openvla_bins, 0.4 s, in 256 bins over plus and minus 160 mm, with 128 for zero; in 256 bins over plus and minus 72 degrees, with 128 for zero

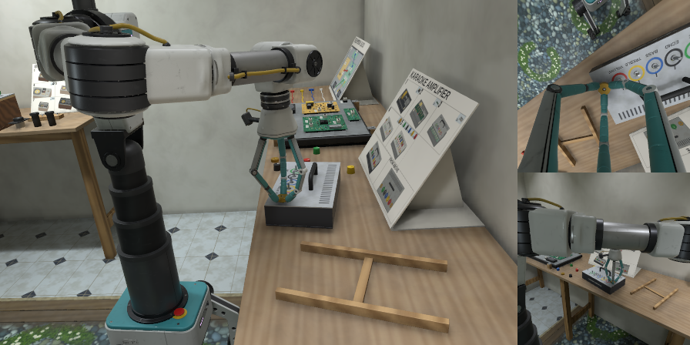R 53 53 898, 9 92 38, 93 -22 30, 18, tips 0 -15 197, 15 8 198, -11 8 198. Base. Camera 471, -9 -92 -38

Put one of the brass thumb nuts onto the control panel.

127 128 129 137 209 162 24 128 128 128 128 128 128 128 128 128 128 128 128
